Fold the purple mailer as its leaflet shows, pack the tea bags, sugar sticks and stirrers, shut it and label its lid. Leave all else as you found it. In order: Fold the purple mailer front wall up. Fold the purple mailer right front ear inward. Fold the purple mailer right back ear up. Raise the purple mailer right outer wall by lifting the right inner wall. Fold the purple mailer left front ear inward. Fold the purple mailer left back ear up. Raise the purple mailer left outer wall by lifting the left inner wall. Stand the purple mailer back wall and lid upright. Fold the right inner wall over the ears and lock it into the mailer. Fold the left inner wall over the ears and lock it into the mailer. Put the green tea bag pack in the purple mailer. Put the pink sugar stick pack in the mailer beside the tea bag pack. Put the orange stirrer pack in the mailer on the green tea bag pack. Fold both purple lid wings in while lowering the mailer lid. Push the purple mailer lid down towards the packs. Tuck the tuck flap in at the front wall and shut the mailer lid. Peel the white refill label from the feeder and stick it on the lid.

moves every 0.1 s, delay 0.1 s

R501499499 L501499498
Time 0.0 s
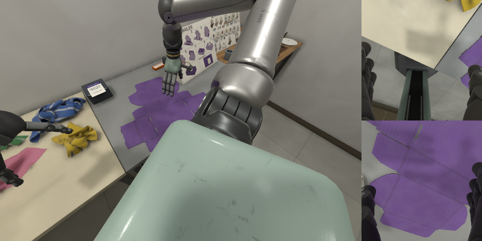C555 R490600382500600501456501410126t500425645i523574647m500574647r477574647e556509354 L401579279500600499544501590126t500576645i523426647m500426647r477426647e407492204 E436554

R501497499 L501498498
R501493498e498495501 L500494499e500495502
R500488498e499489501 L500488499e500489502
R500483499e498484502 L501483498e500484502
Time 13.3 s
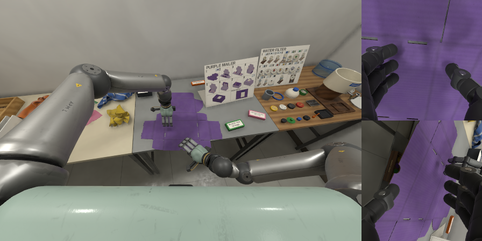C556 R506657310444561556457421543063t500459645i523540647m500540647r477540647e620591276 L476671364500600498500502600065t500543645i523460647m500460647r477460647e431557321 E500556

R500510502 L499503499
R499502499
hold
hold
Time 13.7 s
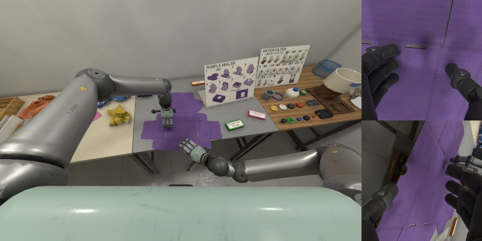C556 R506663312444561556457421543066t500457645i523541647m500541647r477541647e619593276 L476674364500600499500501600065t500543645i523460647m500460647r477460647e432560321 E500556

hold
hold
hold
L499498498
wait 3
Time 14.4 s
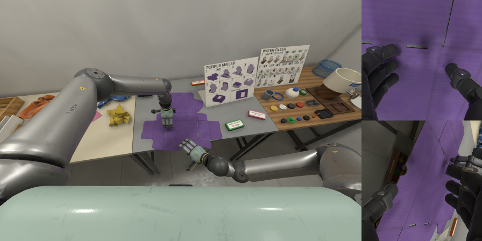C556 R506663312444561556457421544066t500457645i523541647m500541647r477541647e619593276 L476674364500600499500501600065t500543645i523460647m500460647r477460647e432559321 E500556

L500501499
L500504498
L499506498
L499506499
L499505499
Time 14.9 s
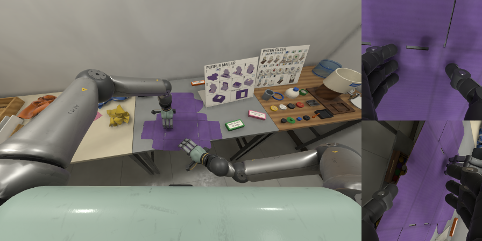C556 R506663312444561556457421544066t500457645i523541647m500541647r477541647e619593276 L476675364500600499500501600065t500543645i523460647m500460647r477460647e432561321 E500556

L499506499
L499505499
hold
hold
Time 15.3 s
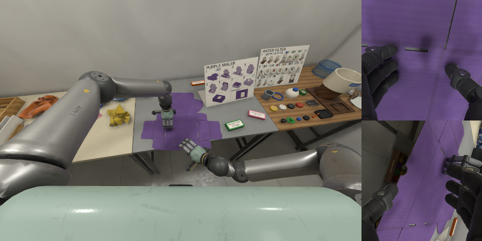C556 R506663312444561556457421543066t500457645i523541647m500541647r477541647e619593276 L476677364500600499500501600065t500542645i523459646m500459647r477460647e433562321 E500556

Lt500501500
hold
R501508501e497500504 L499506498
R503523504 L499508498r500499500
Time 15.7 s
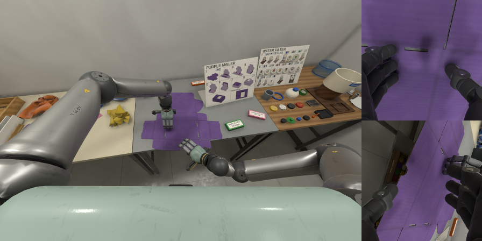C556 R506663312444561556457421543066t500457645i523541647m500541647r477541647e619593276 L476677364500600499500501600065t500542645i523459646m500459647r477459647e433562321 E500556

R503528509 L499510498
R502522514 L499512498t500502500
R501512518 L499513498
R500503518 L499514498i500501501
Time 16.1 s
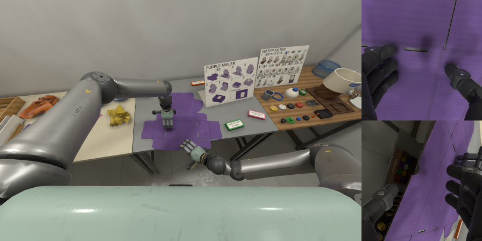C556 R507673317444561556457421543066t500457645i523541647m500541647r477541647e616595278 L476677365500600499500501600065t500542645i523458646m500458646r477459646e434562322 E500556

R500492514 L499515498
R499483509500500499500 Lt500503501i500502501
R500476508e506485506
R500470511e508481507 Lt500504501r500501500
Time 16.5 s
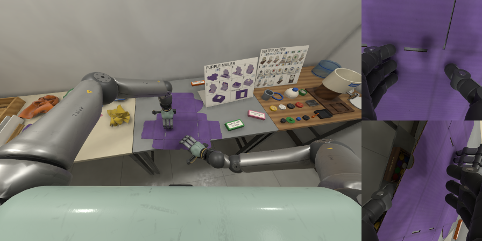C556 R507671322444562556456421544068t500455645i523541647m500541647r477541647e617593281 L476677366499600499500501600066t500541644i523458646m500458646r477458646e435563322 E500556

R499468517t500504500e507480508 Lm500502501
R499470523 Li500503502r500501501
R499475530t500506500 Lt500504502
R499483535t500507500 Lm500502501
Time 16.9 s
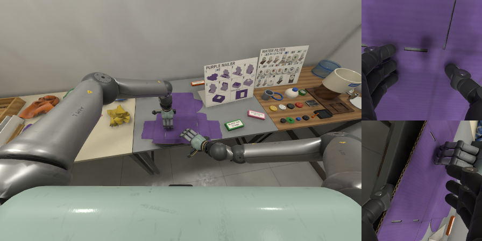C556 R507659328444562556456421543070t500453645i523541647m500541647r477541647e619586284 L476677366499600499499501600066t500542644i523458646m500458646r477459646e435563322 E500556

R499492538t500508500 Lt500504502
R499501538t500509500e492493515 Li500503501
R499504531t500509500e491496513 L498516497500501499500t500505501
R500505522
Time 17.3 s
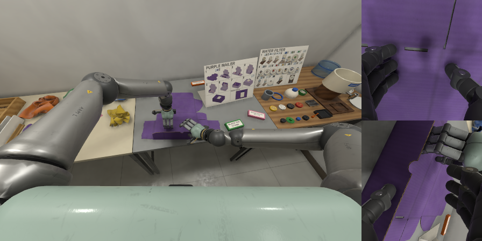C556 R507656342444562555456422544069t500455645i523541647m500541647r477541647e617581290 L476677366499600499499501600065t500542645i523459647m500459647r477459647e435563322 E500556

R500501505t500507500 L498515498
R500496486t500504500
R504494470500499500500t500502500 Lt500505500
R511498459500498500500
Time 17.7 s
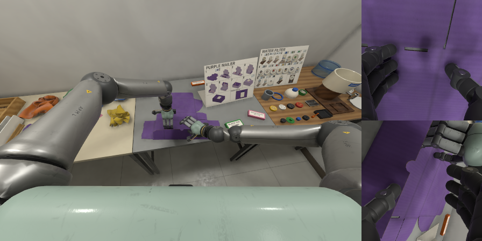C556 R508656344444562556456421544061t500462645i523541647m500541647r477541647e617581290 L476677366499600499499501600065t500542645i523459647m500459647r477459647e434562322 E500556

R519500461500492500500t500498500e523490475 Lm500502500
R524499472500483499500t500496500
R527496482500476499500t500495500 Li500503501r500499500
R528494486499473499500 Lt500505501
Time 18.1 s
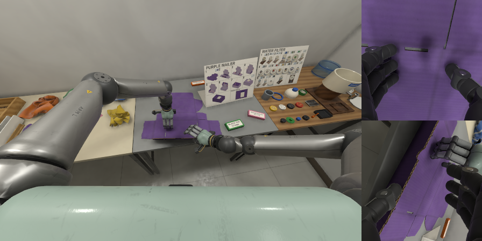C556 R515655329438562548450422537062t500462645i523541647m500541647r477541647e627576280 L476677366499600499499501600065t500542645i523459647m500459647r477460647e434563322 E500556

R528494488498472499500t500497500
R528495490498472499500
R526502493499477499500 L498515498r500499500
R522514498499485499500
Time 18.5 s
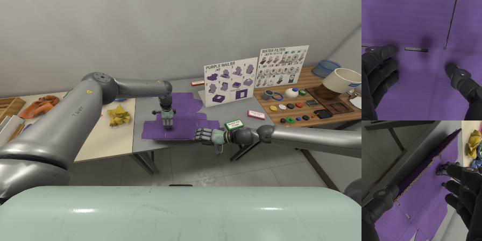C556 R527653322425564519438423515065t500458645i523541647m500541647r477541647e633565273 L476677366499600499499501600065t500542645i523459647m500459647r477459647e434563322 E500556

R516523506499492499500
R509524515e490506517
R502517525
R497506534 Lr500498500
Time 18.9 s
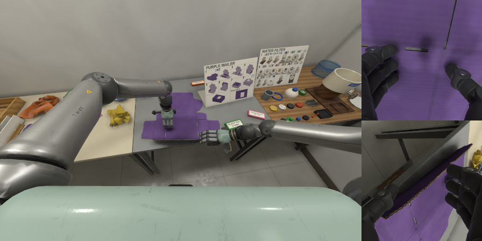C556 R535661324424564508436423506066t500458645i523541647m500541647r477541647e631566277 L476677366499600499499501600065t500543645i523459647m500459647r477460647e434563322 E500556

R492497535
R486491534
R478490530 Lt500506501
R471492523
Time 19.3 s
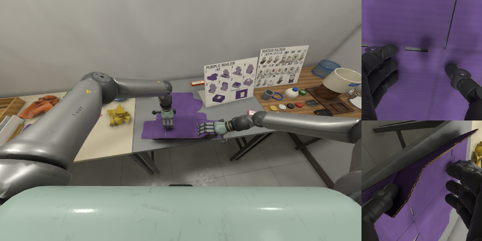C556 R532661338424564507436423506067t500457645i523541647m500541647r477541647e625567286 L476677366499600499499501600065t500542645i523459647m500459647r477459646e434562322 E500556

R465495513
R462499503e483505517 Lt500506500m500501500
R465504491e486505513
R469507482e491509506
